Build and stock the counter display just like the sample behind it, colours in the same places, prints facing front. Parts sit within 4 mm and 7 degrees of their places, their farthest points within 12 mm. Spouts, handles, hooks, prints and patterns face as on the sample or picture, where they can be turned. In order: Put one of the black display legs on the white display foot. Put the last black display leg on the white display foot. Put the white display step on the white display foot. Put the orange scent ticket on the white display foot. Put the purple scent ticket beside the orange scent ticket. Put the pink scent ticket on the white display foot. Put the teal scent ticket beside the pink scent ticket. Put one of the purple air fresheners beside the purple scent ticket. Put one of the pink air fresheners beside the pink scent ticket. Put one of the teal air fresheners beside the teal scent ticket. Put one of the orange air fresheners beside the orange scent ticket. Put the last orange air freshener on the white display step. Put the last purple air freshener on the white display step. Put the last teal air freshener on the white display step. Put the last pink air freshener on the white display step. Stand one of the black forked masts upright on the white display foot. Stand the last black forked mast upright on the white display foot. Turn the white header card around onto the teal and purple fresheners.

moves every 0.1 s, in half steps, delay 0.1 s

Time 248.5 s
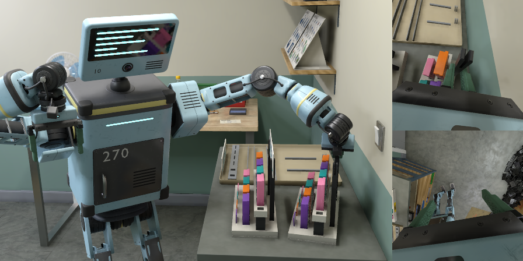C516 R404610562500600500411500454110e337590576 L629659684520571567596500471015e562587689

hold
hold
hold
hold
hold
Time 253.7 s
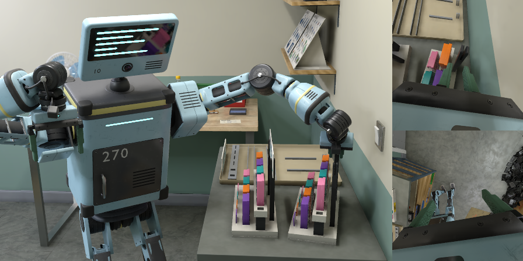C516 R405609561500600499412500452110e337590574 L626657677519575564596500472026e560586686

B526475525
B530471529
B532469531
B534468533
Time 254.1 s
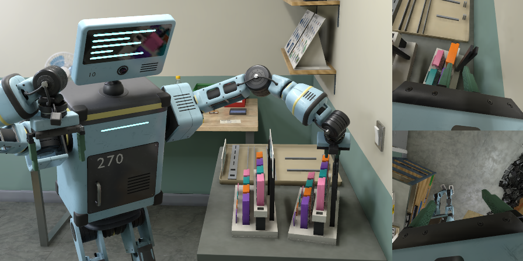C516 R410610543500600500416500446110e341590554 L621657677514575565598500479026e555586682

B534468533
B532470531
B528473528
B524477523
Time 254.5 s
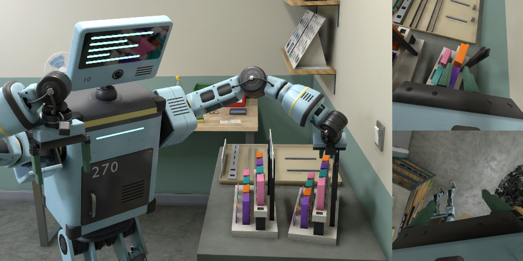C516 R419610522500600500422500438110e349590527 L615657676508574566599500489026e549586675

B518482518
B511488512
hold
hold
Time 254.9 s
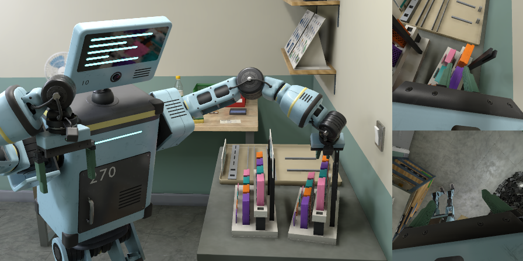C516 R424610512500600500425500434110e355590511 L612657675504574567600500494026e546586671

hold
hold
hold
hold
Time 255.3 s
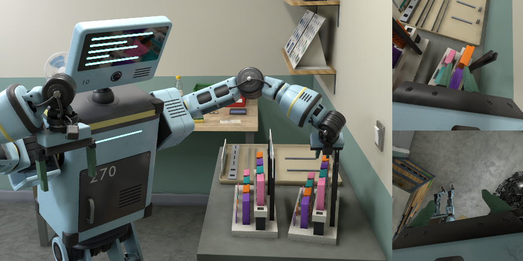C516 R424610514500600500425500434110e355590511 L613657677504575566600500494026e546586671

hold
hold
L494498510497500500491
L488496521
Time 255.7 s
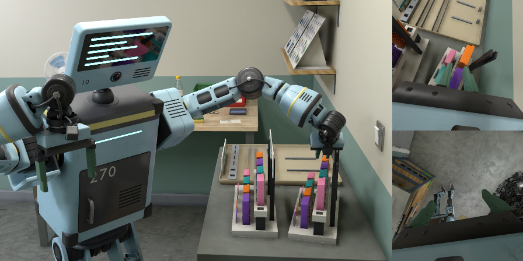C516 R423610513500600500425500434110e355590511 L612657676504575566600500494026e546586671

L474492541494500500500
L463488560492500501500
L454486574489500501500
L449486580487502502500
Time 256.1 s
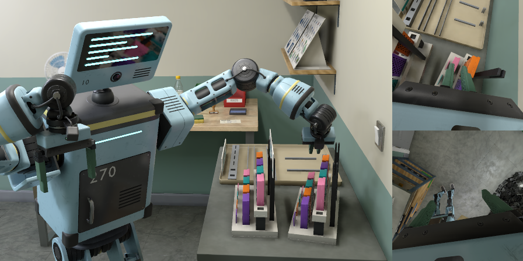C516 R423610513500600500425500434110e355590511 L606655687504578562600500493017e543580683

L447486581487502502500e447466597
L446486583486500501500e441466586
L445486584486500501500
L443490586487500502500
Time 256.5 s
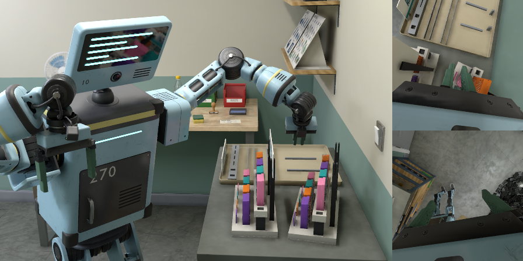C516 R424610513500600500425500434110e355590511 L596652702505584555600500492017e531573704

L443494586487500502500
L443502586487500502500
L443510586486500501500
L445514587486500501500
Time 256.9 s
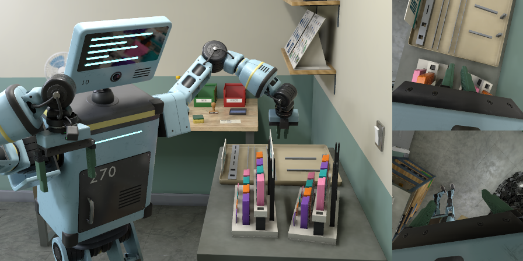C516 R423610513500600500425500434110e355590511 L582652723504589545600500491017e516568720

L446518586487500502500
L445522584487500502500
L446526583487500502500
L447530581487500502500
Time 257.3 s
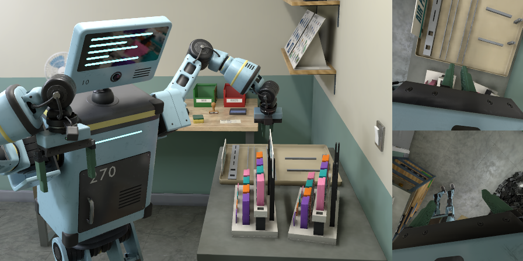C516 R423610513500600500425500434110e355590511 L569656742503594535600500491017e502567729

L447532581489500501500
L449536580487500500500
L447538578486500501500e460522529
L447538578487502502500e467524527
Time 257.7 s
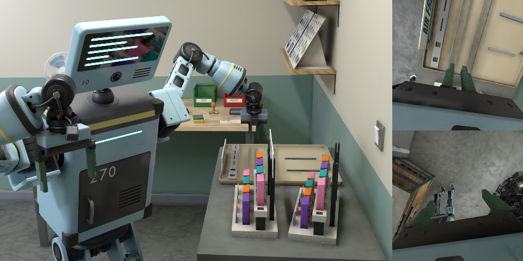C516 R423610513500600500425500434110e355590511 L557664759502597525600500490017e491571737

L449536580489502501500e464534530
L450538578489500501500e465544533
L447538578487500502500
L447538578487502502500
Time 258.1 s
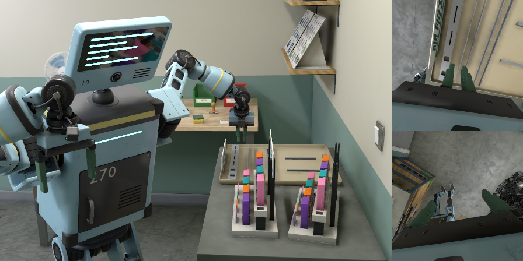C516 R423610513500600500425500434110e355591511 L546672776501599516599500490017e483578744

L449538580489502501500
L450536578489500501500
L454534571489500501500
L460530560490502502500
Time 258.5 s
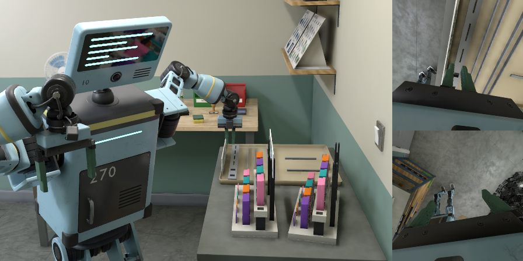C516 R423610513500600500425500434110e355590511 L534680794501600507599500489017e476591750

L471522544493502502500
L482512527
L493504512
L497502503
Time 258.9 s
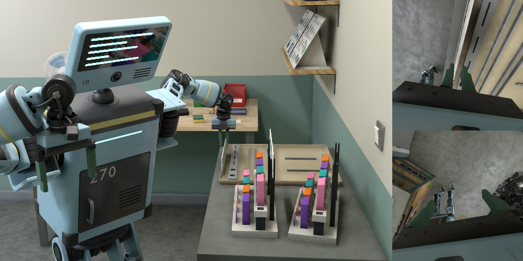C516 R423610513500600500425500434110e355591511 L528684802500600502599501488017e476600753

hold
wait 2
L502508501
L502518501
L500536500
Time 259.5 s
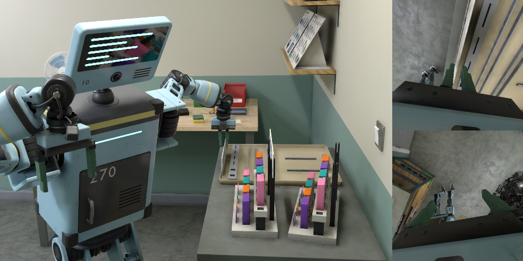C516 R423610513500600500425500434110e355590511 L528685802500600502599501488017e476601753

L500550500498498499500
L500552500
L500546500500500500500
L498532499
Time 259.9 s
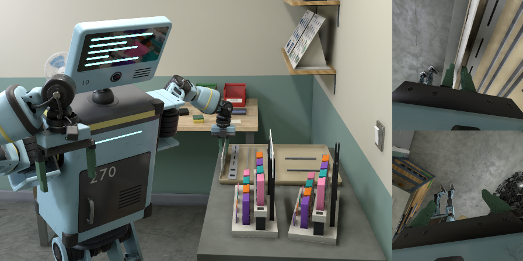C516 R423610513500600500425500434110e355590511 L528694802500600501599500489017e477607754

L500520500
L500510500
hold
hold
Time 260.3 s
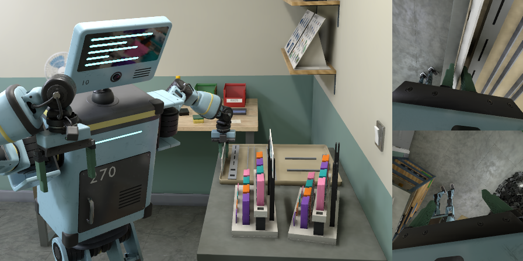C516 R423610513500600500425500434110e355590511 L528700802500600502599500489017e478610754

L500500500500500500483
hold
hold
hold
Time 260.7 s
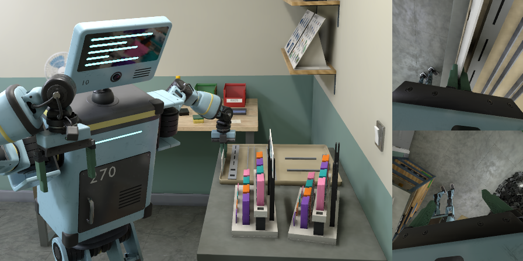C516 R423610513500600500425500434110e355590511 L528700802500600502599500489002e478610754

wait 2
L500488500
L500472500
L500450500
L502434494500496500500
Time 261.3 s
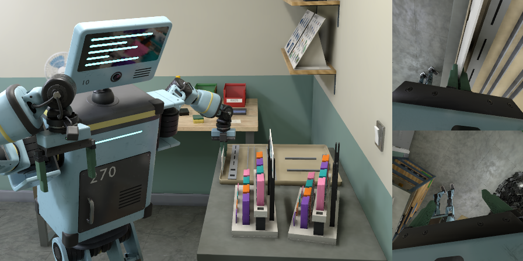C516 R424610513500600500425500434110e355590511 L528697802500600502599500489002e478608754

L510426482499490502500
L519428469499482502500
L529440454500474500500
L535452446500468500500e504450485
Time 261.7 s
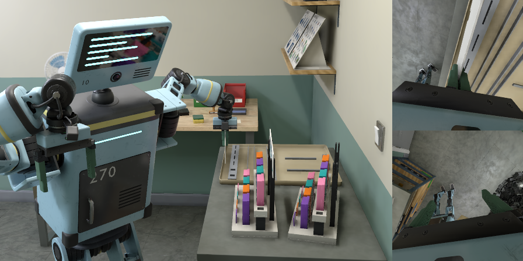C516 R423610513500600500425500434110e355590511 L531682799499600502600501496002e477597752

L537458440498464499500
L539460438498464499500
L539462438500464500500
L539462438500464500500
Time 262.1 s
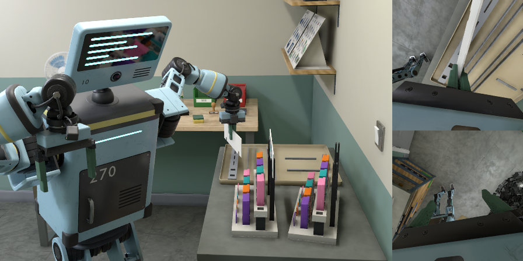C516 R423610513500600500425500434110e355590511 L538673788500600502598500519002e479585748

L539462438498464499500
L537462440498464499500
L537462440498464499500
L539460438500464500500
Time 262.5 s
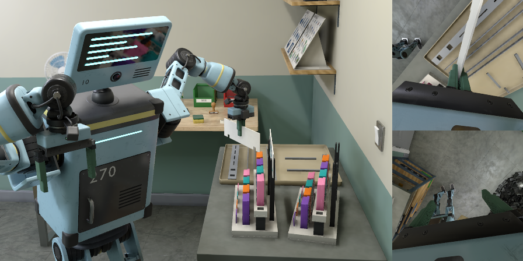C516 R424610513500600500425500434110e355590511 L546665774500600502589499545002e484576742

L539460438500464500500
L539462438497464500500
L539462438497464500500
L537462440500464500500
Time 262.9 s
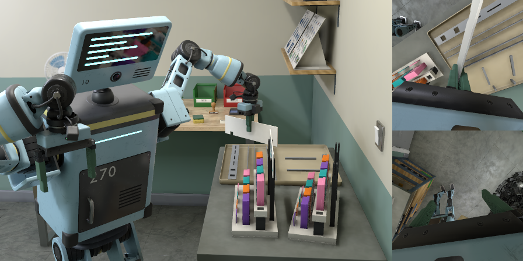C516 R423610513500600500425500434110e355590511 L555656761500600502574499568002e490568735

L537460440500464500500
L539460438500464500500
L539462438500464500500
L539462438498464499500
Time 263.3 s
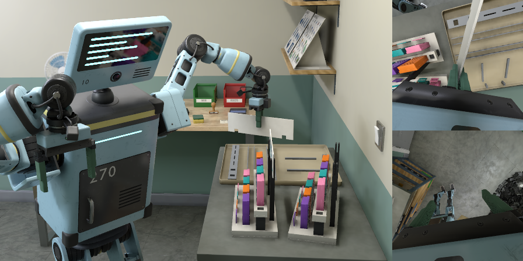C516 R423610513500600500425500434110e355590511 L565646745499600501549499587002e496561727

L539460438498464499500
L539458438500464500500e522484464
L539458438500466500500e520494480
L537456440500466500500e514506496
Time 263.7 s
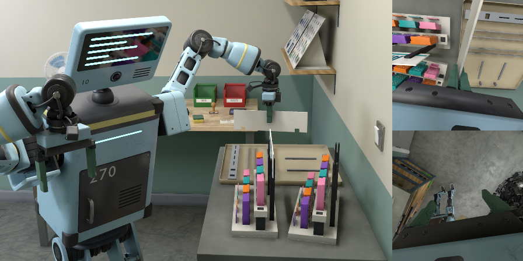C516 R423610513500600500425500434110e355590511 L573638732500600501524499597002e502556718

L537454440498464499500e516512503
L539458438498464499500e521516502
L539464438500464500500e530516499
L539476438500464500500e535518493
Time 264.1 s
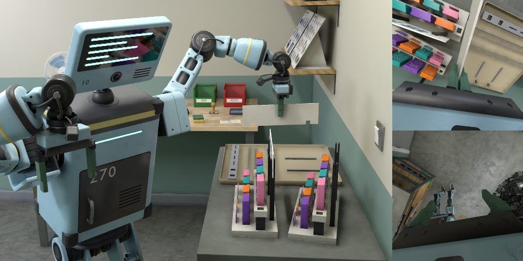C516 R423610513500600500425500434110e355590511 L582628718500600500497500600002e506558718

L539486438500464500500e537516484
L539496438500464500500
L537500440500464500500
L539504438498464499500
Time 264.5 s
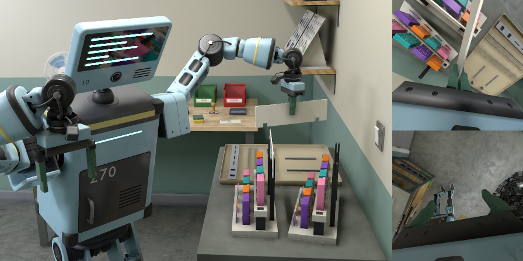C516 R423610513500600500425500434110e355590511 L590624705500600501470499595002e514561714

L539506438498464499500
L539508438500464500500
L539508438500464500500
L537508437498464499500
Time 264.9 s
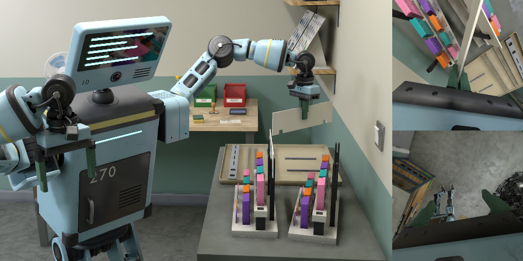C516 R423610513500600500425500434110e355590511 L599626692500600501445499583002e523562702

L537510437498464499500
L539510438500464500500
L540512437500466500500e538530448
L538512436498466499500e537534453
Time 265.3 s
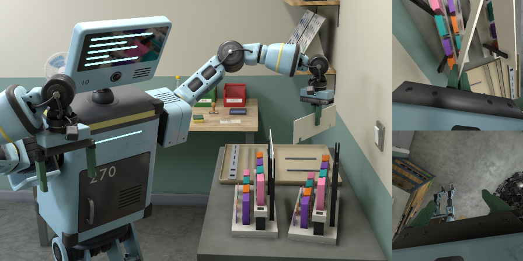C516 R423610513500600500425500434110e355590511 L607628678500600500424499565002e532565689

L537512440500464500500
L537510440500464500500
L532510446500470500500
L527514455500476500500
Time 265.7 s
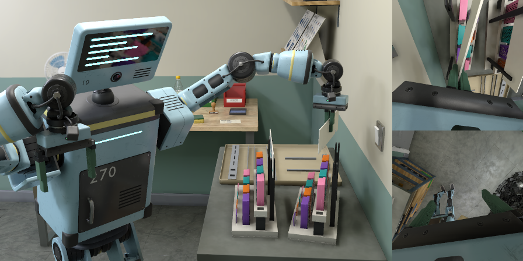C516 R423610513500600500425500434110e355590511 L616630664500600500409500542002e540574677

L519518471498484499500
L509520486498492499500
L503512497498496499500
hold
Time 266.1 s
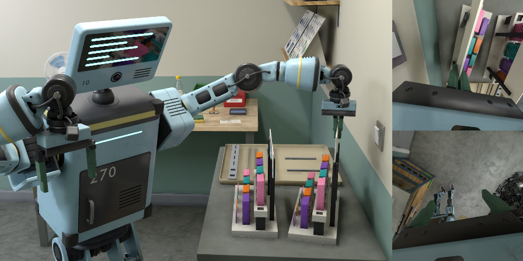C516 R424610513500600500425500434110e355590511 L620633658500600500405500530002e544581670

hold
hold
hold
L500502500
L500506500502500501500
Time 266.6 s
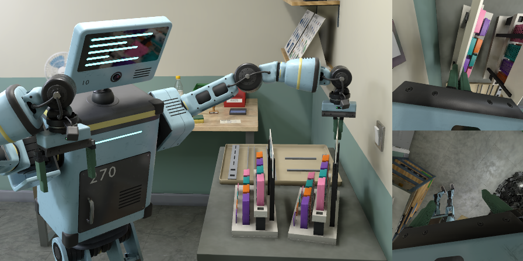C516 R423610513500600500425500434110e355591511 L620635658500600499404500529002e544580670

L500508497
L500508497
L498508499
L500510500
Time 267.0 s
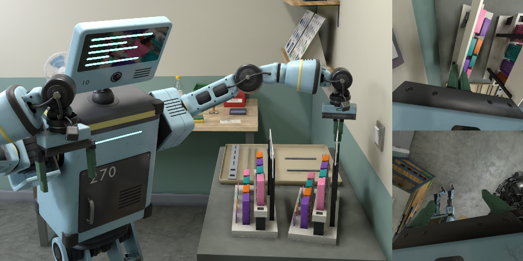C516 R424610513500600500425500434110e355591511 L620636657500600500404500529002e544581669

L500512500
L500512500
L500510500
L500512500
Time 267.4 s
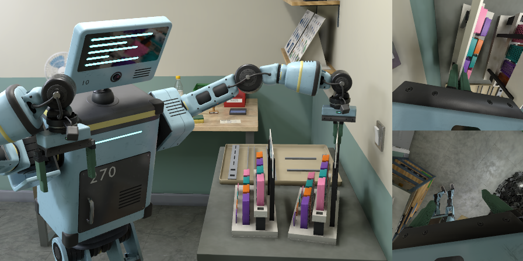C516 R423610513500600500425500434110e355590511 L620638657500600500404500529002e544581670

L500514500
L500514500
L502514501
L502512501
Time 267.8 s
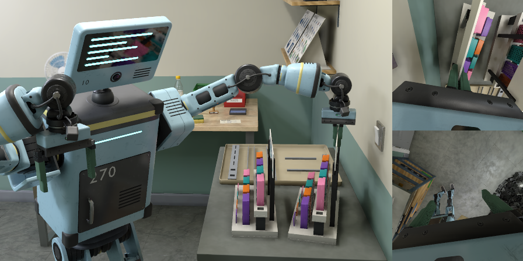C516 R423610513500600500425500434110e355591511 L620641657500600500404500529002e544581670

L500512500
L500514500
L500514500
L500514500
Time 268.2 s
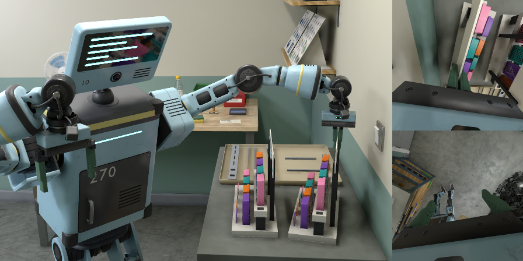C516 R423610513500600500425500434110e355591511 L620643657500600500404500529002e545582670

L500512500
L500512500
L500510500
hold
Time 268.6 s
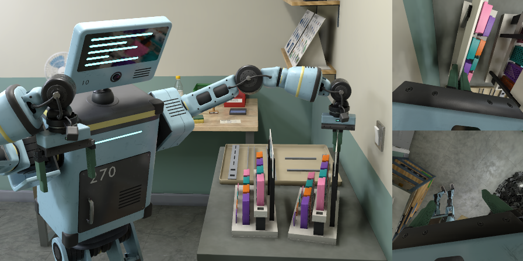C516 R423610513500600500425500434110e355591511 L620646657500600500404500529002e545582671

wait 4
L500502500
L500506500
L500510500
L500512500
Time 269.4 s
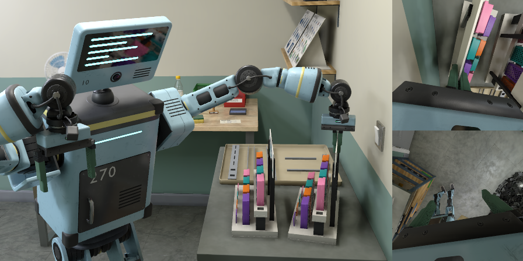C516 R423610513500600500425500434110e355590511 L620646657500600500404500529002e545582671

L502512501
L502512501
L500512500
L500514500
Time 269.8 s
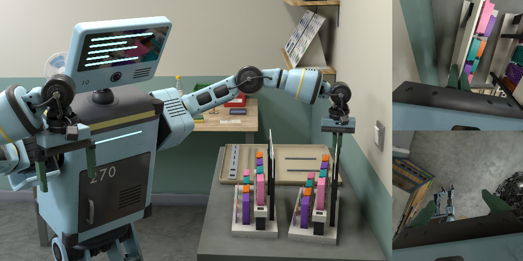C516 R423610513500600500425500434110e355591511 L620648657499600499404500529002e545583671

L500512500
L502512501
L500512503
L502512501
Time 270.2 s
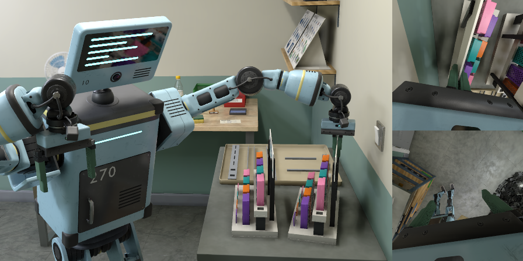C516 R423610513500600500425500434110e355591511 L620651657499600499404500529002e545584671

L500510500
L500500500
hold
hold
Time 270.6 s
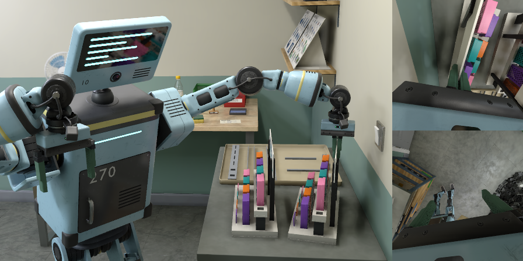C516 R423610513500600500425500434110e355591511 L620651657500600500404500529002e545584671

hold
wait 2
L500506500
L500508500
hold
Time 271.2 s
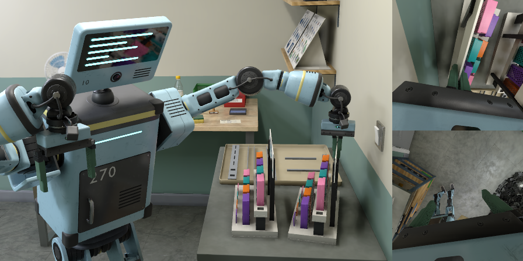C516 R423610513500600500425500434110e355590511 L620651657500600500404500529002e545584671

L502510501
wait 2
L502506501
L502502501500500500511
hold
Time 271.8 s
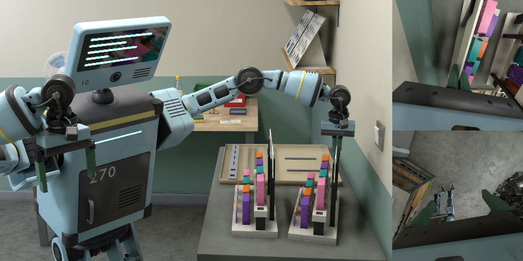C516 R423610513500600500425500434110e355591511 L620651657500600500404500529002e545584671

L500500500
hold
hold
L500488500
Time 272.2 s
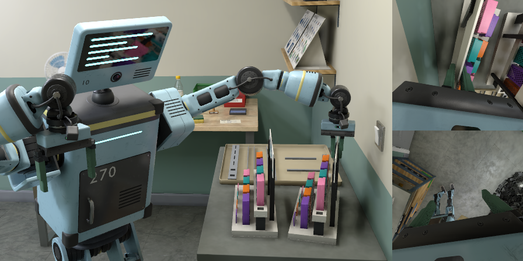C516 R423610513500600500425500434110e355590511 L620651657500600500404500529013e545583671

L500474500
L499454502
L494440500
L481438497e480464517
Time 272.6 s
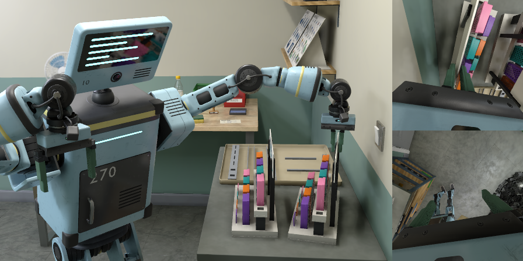C516 R424610513500600500425500434110e355590511 L620644657500600500404500529013e544582671

Re500500500 L464444496e471452538
L441460495e460440557
L419488494502500501540e455446569
L414474490498502499540e448448584
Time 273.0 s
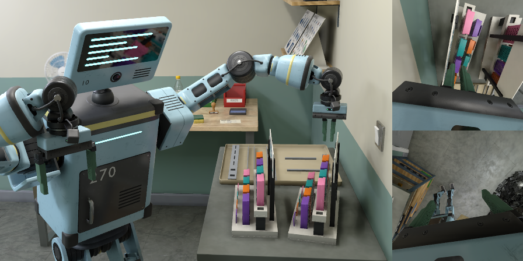C516 R424611513500600500425500434110e355591511 L610634656500600500404500529014e539572678

L414492493499502502539e459472573
L437496494e474488556
L463498495e484496534
L483498496
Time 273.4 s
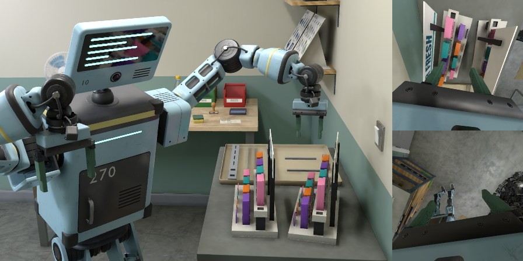C516 R423610513500600500425500434110e355590511 L594631654501600499405501530060e529564694

L493502499502500501500
hold
hold
hold
hold
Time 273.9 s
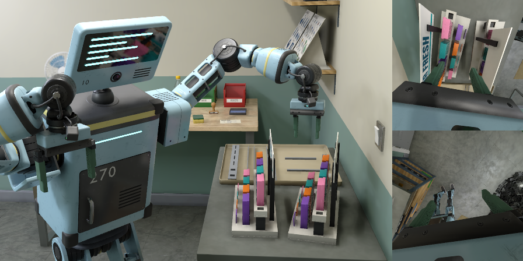C516 R423610513500600500425500434110e355590511 L593631654500600499405500530060e528564695

hold
L501500498
hold
hold
hold
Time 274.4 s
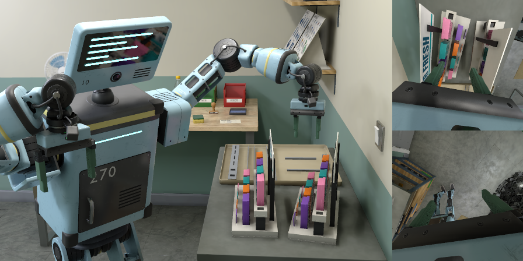C516 R423610513500600500425500434110e355590511 L593631654500600499405500530060e528564695

hold
hold
hold
hold
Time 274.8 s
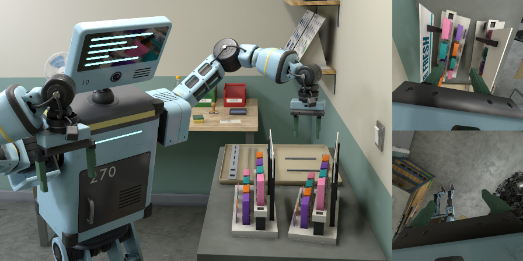C516 R423610513500600500425500434110e355590511 L593631654500600499405500530060e528564695

hold
hold
hold
hold
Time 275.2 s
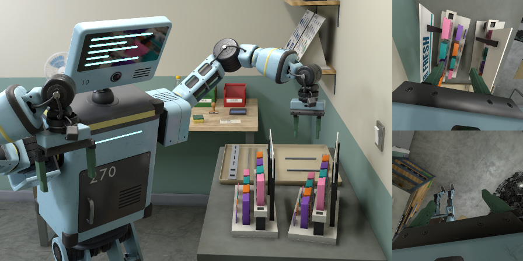C516 R423610513500600500425500434110e355590511 L593631654500600499405500530060e528564695

done
